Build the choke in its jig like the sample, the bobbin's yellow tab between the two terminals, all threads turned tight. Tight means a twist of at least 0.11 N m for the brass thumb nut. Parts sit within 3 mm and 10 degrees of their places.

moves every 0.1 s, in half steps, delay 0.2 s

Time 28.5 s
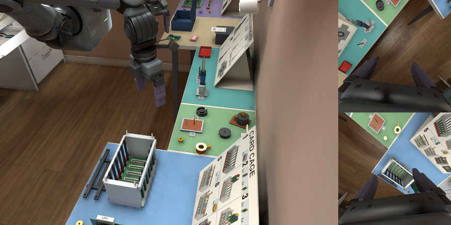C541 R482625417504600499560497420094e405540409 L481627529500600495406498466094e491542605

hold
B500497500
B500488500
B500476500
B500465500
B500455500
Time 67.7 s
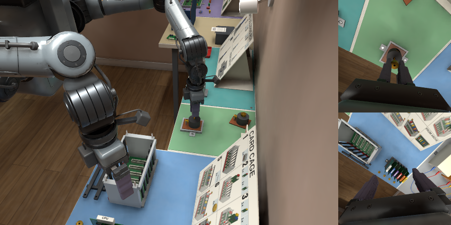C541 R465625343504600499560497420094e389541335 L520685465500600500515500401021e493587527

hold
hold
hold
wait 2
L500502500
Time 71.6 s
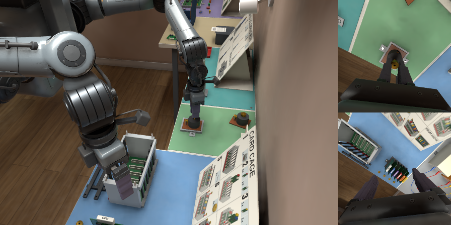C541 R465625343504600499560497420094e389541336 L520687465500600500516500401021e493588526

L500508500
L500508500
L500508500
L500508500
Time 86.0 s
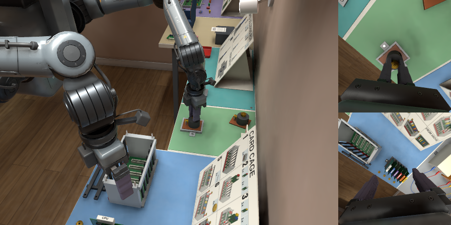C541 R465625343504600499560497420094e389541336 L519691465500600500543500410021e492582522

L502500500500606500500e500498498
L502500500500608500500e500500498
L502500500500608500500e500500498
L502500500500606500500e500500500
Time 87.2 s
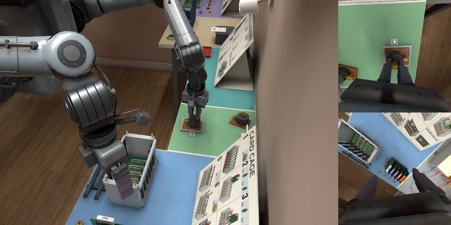C541 R465625343504600499560497420094e389540336 L520691465500600500414500551021e492581521

L500500500500560500509
L500500500500520500500
hold
hold
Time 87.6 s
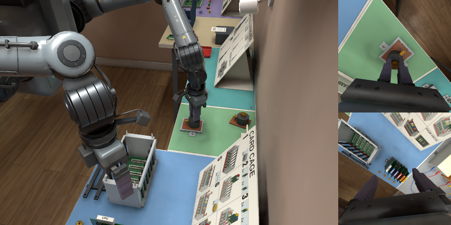C541 R465625343504600499560497420094e389540336 L520691465500600500463500593021e492577518

hold
hold
hold
L500500500500456500500
L500500500500410500500
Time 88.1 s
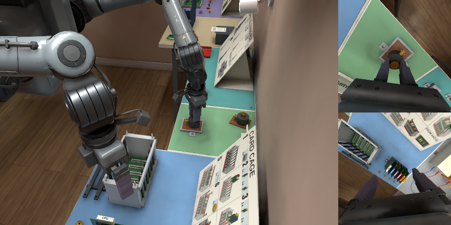C541 R465625343504600499560497420094e389540336 L520691465500600500466500594030e492577518

L500500500500394500500
L500500500500394500500
L500500500502394500500
L500500500502392500500
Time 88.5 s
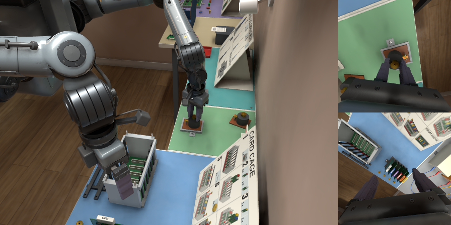C541 R465625343504600499560497420094e389540336 L520691465500600500416500555030e492581521

L500500498500392498500
L500500500500394498500
L500500500500394500500
L500500500500394500500
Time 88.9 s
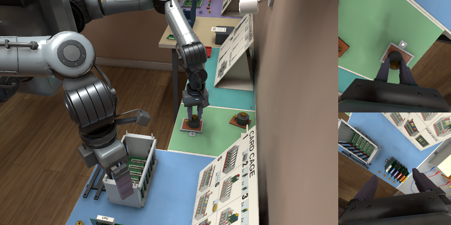C541 R465625343504600499560497420094e389540336 L520691465500600500401500486030e493588524

L500500500500394500500e500522508
L500502500500392500500e500506502
L500500500500392498500e500500502
L498500500500394498500e500498502
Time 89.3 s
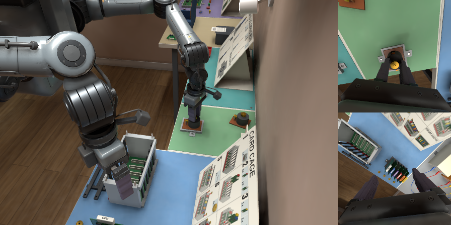C541 R465625343504600499560497420094e389540336 L520691465500600500442500419030e493593527

L500500500500394500500e502498500
L500500500500394500500e502500500
L500500500500394500500e502502500
L500500500500392500500e502500500
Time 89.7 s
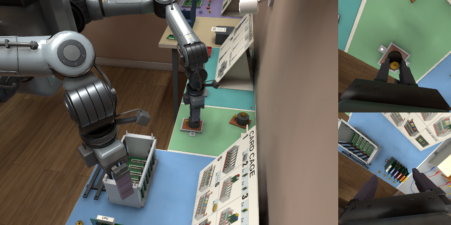C541 R465625343504600499560497420094e389540336 L520691465500600500529500404030e493593527

L500500500500392500500e500500500
L500500500500394500500e502498500
L500500500500394500500e500500500
Re498500500 L500500500500392500500e500500498
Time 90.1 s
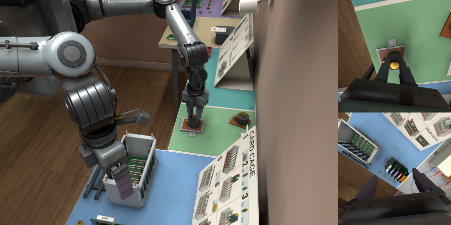C541 R465625343504600499560497420094e389540336 L520691465500600500590500456030e493593527

L500500500500392500500e502502502
L500500500500394500500e500498500
L500500500500394500500e502498500
L500498498500394500500e502500500
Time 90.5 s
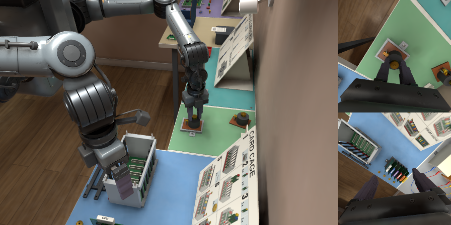C541 R465625343504600499560497420094e389540336 L520691465500600500593500536030e493593527

L500500500500392500500e502502502
L500502502500400500485
L500500500500438500500
L500500500500476500500
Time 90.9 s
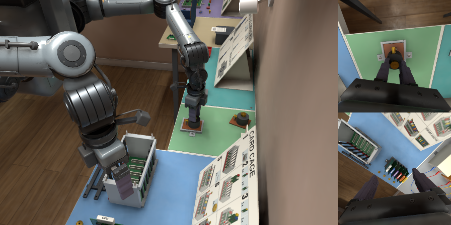C541 R465625343504600499560497420094e389540336 L520691465500600500539500592030e493593527

L500500500500496500500
L500500500500510500500
L500500500500548500500
L500500500500586500500e502476494
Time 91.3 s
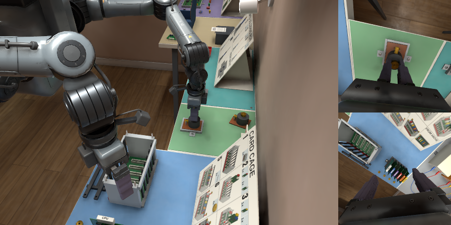C541 R465625343504600499560497420094e389540336 L520691465500600500521500598021e493595527

L500500500500604500500
L500500500500606500500
L500500500500606500500e500470490
L500500500500608500500
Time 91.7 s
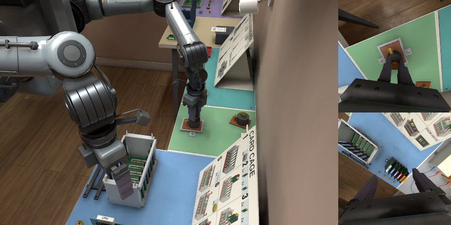C541 R465625343504600499560497420094e389540336 L520691465500600500576500565021e493592526

L500500500500608500500
L500500500500606500500e496470484
L500500500500606500500
L500500500500606500500e498484488
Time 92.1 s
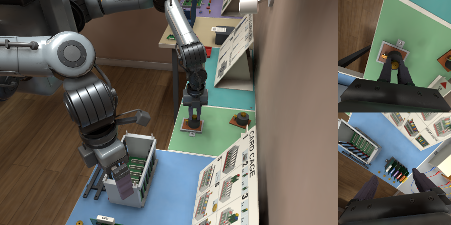C541 R465625343504600499560497420094e389540335 L520691465500600500600500499021e493586524

L500500500502606500500
L500500500500608500500e500496498
L500500500500608500500e500502502
L500500500500606500500e500502502
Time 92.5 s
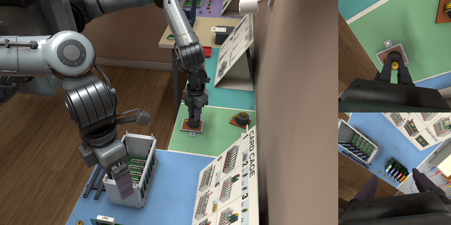C541 R465625343504600499560497420094e389540336 L520691465500600500561500420021e492581521

L500500500500606500500e502510506
L500500500500606500500
L500500500500606500500e500498498
L500500500500608500500e500504502
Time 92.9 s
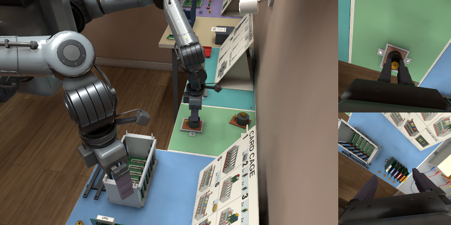C541 R465624343504600499560497420094e389540336 L520691465500600500494500400021e493582522

L500500500500608500500e500502500
L500500500500606500500e500500500
L500500500500606500500e500498498
L500500500500608500500e500500498
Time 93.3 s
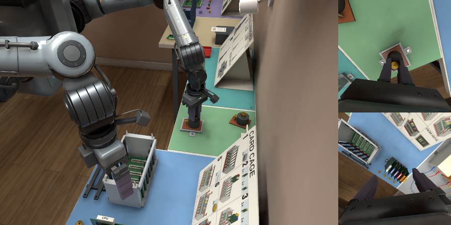C541 R465625343504600499560497420094e389540336 L520691465500600500417500444021e493582522

L502500500500608500500e500500500
L502500502500606500500e500500498
L502500502500606500500e500500500
L500500500500608500500
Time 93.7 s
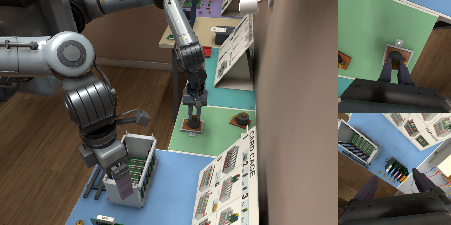C541 R465625343504600499560497420094e389540336 L520691465500600500403500523021e493582522

L500500500502606500500
L502500500502598500510
L502500500500562500509
L502500502500522500500
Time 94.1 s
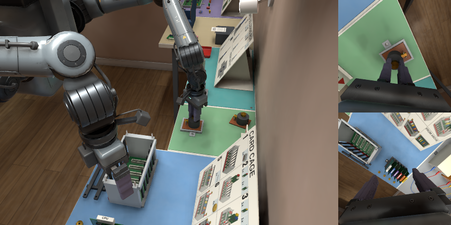C541 R465625343504600499560497420094e389540336 L519691465500600500449500586021e492579520

hold
L498500500
hold
hold
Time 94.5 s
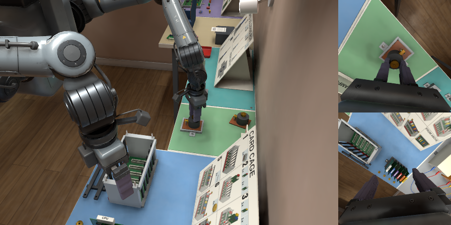C541 R465625343504600499560497420094e389540336 L520691465500600500465500594030e492577518

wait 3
L500500500500454500500
L500500500500410500500
L500500500500394500500
L502500500500394500500
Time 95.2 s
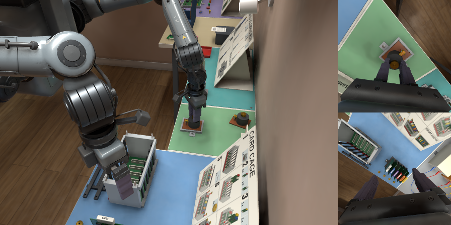C541 R465625343504600499560497420094e389540336 L520691465500600500452500588030e492578519

L502500500500394500500
L500500500500394500500
L500500500500394498500
L500500500500392498500
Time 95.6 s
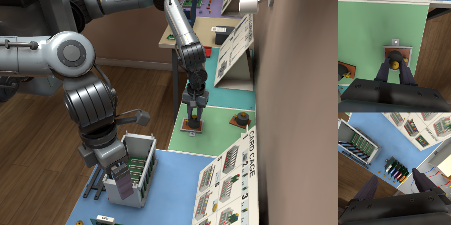C541 R465625343504600499560497420094e389540336 L520691465500600500407500536030e493585523

L500500500500392500500
L500502500500394500500
L500500500500394500500
Re500500500 L500500500500394500500e500504500
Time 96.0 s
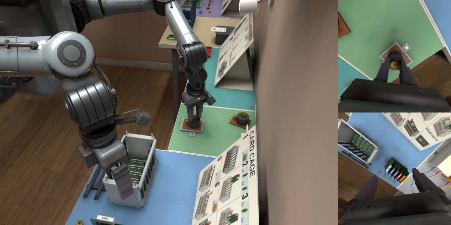C541 R465625343504600499560497420094e389540336 L520691465500600500415500447030e493591526

L500500500500394500500
Re500500500 L500500500500394500500e500496496
L498502502500392500500
L500498498500392500500e502496498
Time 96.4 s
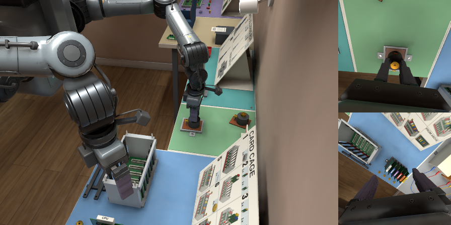C541 R465625343504600499560497420094e389540336 L520691465500600500480500402030e493594527

L500500500500394500500
Re498500500 L502498500500394500500e500494496
L498502502500392500500
Re498500500 L500500500500394500500e500496498
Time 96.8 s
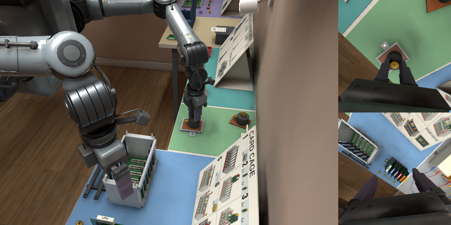C541 R465625343504600499560497420094e389540336 L520691465500600500549500413030e493594527

L498502500500394500500
L500498498500394500500e500496498
L500500502500392500500e502496500
L502498500500392500500e500494498
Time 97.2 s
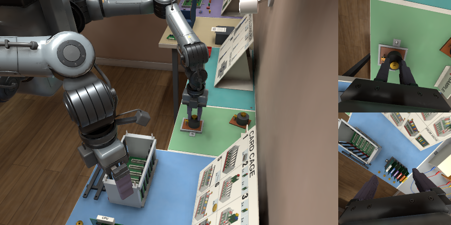C541 R465625343504600499560497420094e389540336 L520691465500600500599500486030e493594527

L500502500500392500500
L500500500500394500500e502498500
L498502502500394500500
L500498500500400500485e502510502
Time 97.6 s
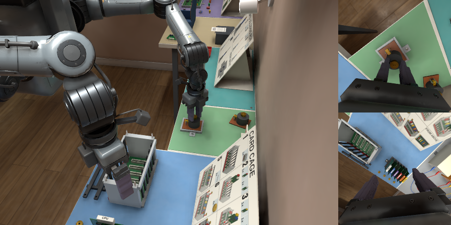C541 R465624343504600499560497420094e389540336 L520691465500600500578500563030e493594527

L500500500500436500500
hold
hold
L500502500500508500500
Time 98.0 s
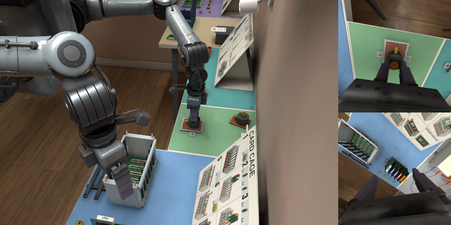C541 R465625343504600499560497420094e389540336 L520691465500600500521500598030e493595527

L500502500500546500500
L500502500500586500500
L500502500500604500494e500472490
L500502500500608500500
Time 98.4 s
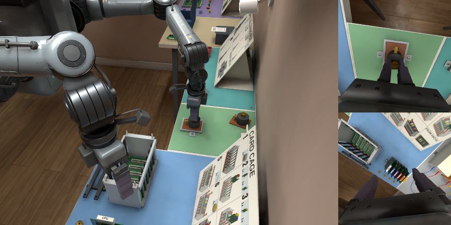C541 R465625343504600499560497420094e389540336 L520691465500600500527500596021e493595527

L500502500500608500500
L500502502502608500500
L500502502502606500500e498468482
L500502502500606500500
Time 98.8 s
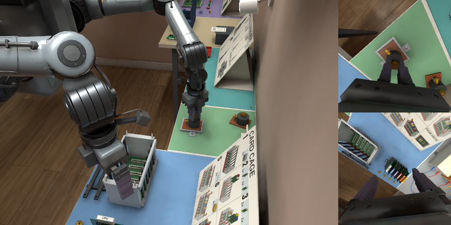C541 R465625343504600499560497420094e389540336 L520691465500600500592500540021e493589526

L500502502500608500500
L500502500500608500500
L500502500502606500500e498486490
L500502502500606500500e500498496
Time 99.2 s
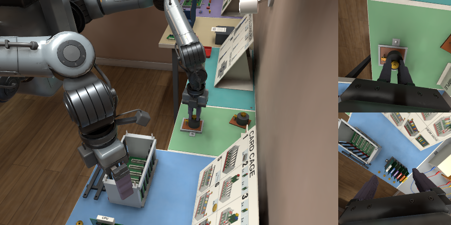C541 R465625343504600499560497420094e389540336 L520691465500600500596500470021e493583523

L502502502500608500500e500498498
L502502500500608500500e500500500
L502502500500606498500e500502500
L502502500500606500500e500500500
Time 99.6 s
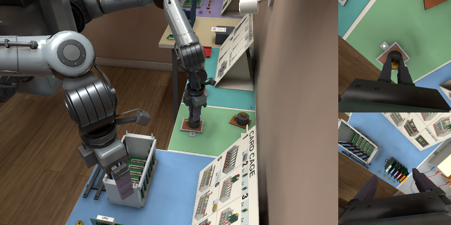C541 R465624343504600499560497420094e389540336 L519691465499600500534500406021e492581521

L502502500500606500500e502510504
L502502500500606500500
L502502500500608500500e500500500
L500502500500608500500e500504504
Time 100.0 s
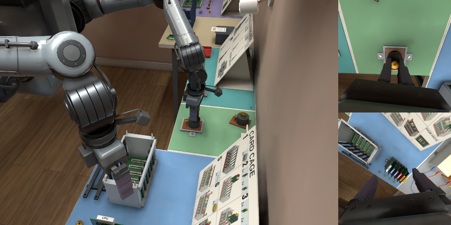C541 R465624343504600499560497420094e389540336 L519691465500600500455500411021e493582521

L500502500500606500500e500500502
L500502500500606500500e500500502
L500502500500608500500e500500500
L500502500500608500500e500500500
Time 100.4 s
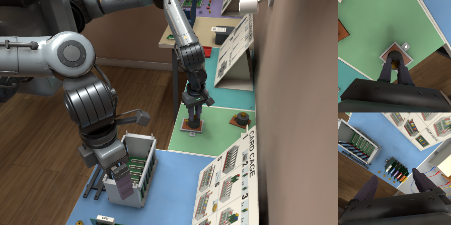C541 R465625343504600499560497420094e389540336 L520691465500600501404500472021e493582521

L500502500500606500500e500500500
L500502500500606502500e500500498
L500502500500608502500
L500502500500600500510
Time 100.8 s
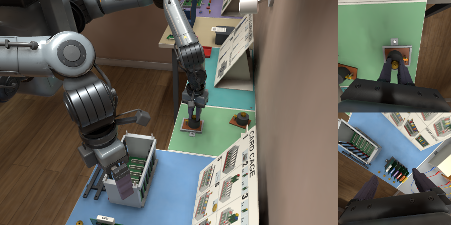C541 R465625343504600499560497420094e389540336 L520691465500600500409500542021e492581521

L500502500500562500509
hold
hold
hold
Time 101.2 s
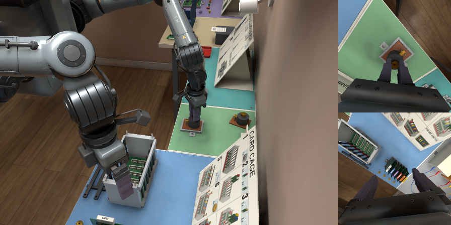C541 R465625343504600499560497420094e389540336 L520691465500600500464500593021e492578519

hold
hold
hold
L500498500500454500500
L500498500500408500500
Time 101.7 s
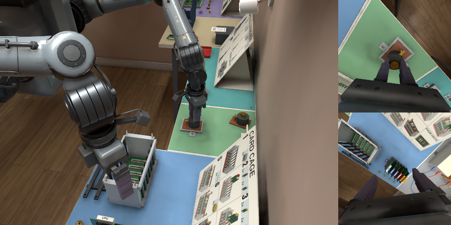C541 R465625343504600499560497420094e389540336 L520692465500600500465500594030e492578519

L500500500500394500500
L500502500500394500500
L500500500500392500500
L500500500500392500500
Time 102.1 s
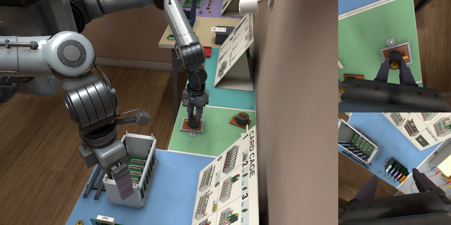C541 R465625343504600499560497420094e389540336 L520692465500600500416500554030e493583522

L500500500500392500500
L500500500500392500500
L500500500502392500500
L500500500502394500500e500518502
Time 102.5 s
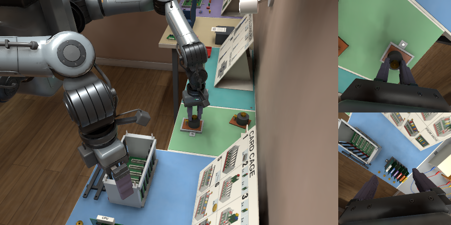C541 R465625343504600499560497420094e389540336 L520692465500600500401500484030e493589525

L500500500500394498500
L500500500500392498500e500506504
L498502500500392500500e502498498
L500500498500392500500e502494496
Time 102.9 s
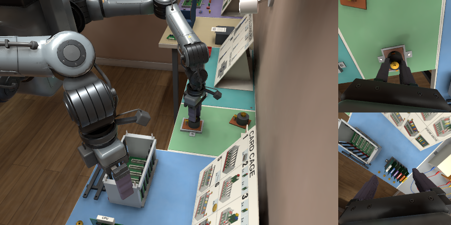C541 R465625343504600499560497420094e389540336 L520691465500600500453500412030e493594527

L500500500500392500500e502500500
L500500500500392500500e500500500
L500500500500392500500e502500500
L500500500500392500500e502498500
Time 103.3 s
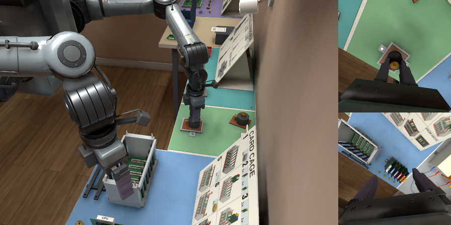C541 R465625343504600499560497420094e389540336 L520692465500600500533500406030e493594527

L500500500500392500500e502500500
L500500500500392500500e502500500
L500500500500392500500e500504502
L500500500500392500500e502500500
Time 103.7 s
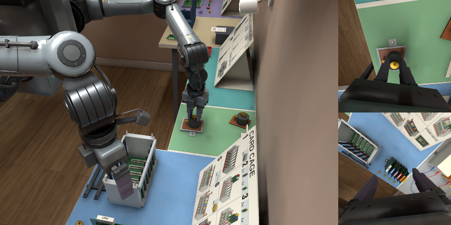C541 R465624343504600499560497420094e389540336 L520692465500600500587500451030e493594527

L500500500500392500500e500500500
Re498498500 L502500500500400500485e500496498
L498502502500436500500
L500498500
